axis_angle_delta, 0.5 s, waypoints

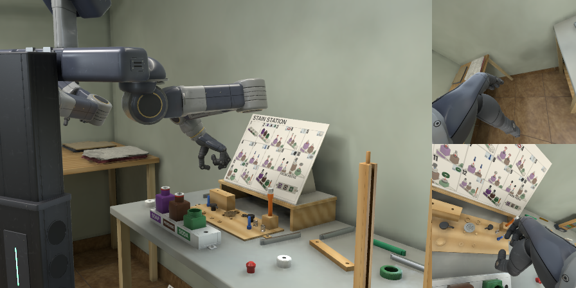R 471 -216 202, 0 1 -100, 61 -80 0, 14, tips 17 26 106, 17 68 108, 6 43 74, -9 40 66, -21 39 60. L 543 458 329, 0 0 -100, -100 0 0, 96, tips 15 12 123, 21 -106 124, 4 -106 125, -13 -107 122, -28 -104 102. Base. Camera -936 -930 564, 88 44 -17, 45 -89 0

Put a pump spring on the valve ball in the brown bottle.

right position: 1.3 -12.1 -3.5; rotation: -0.01 0.01 -1.00 10.1; gripper: 1.4; thumb: 0.0 0.0 0.0; index: 0.0 0.0 0.0; middle: 0.0 0.0 0.0; ring: 0.0 0.0 0.0; little: 0.0 0.0 0.0
left position: 0.0 0.0 0.0; rotation: 0.58 -0.80 0.12 0.1
base: 0.0 0.0 0.0
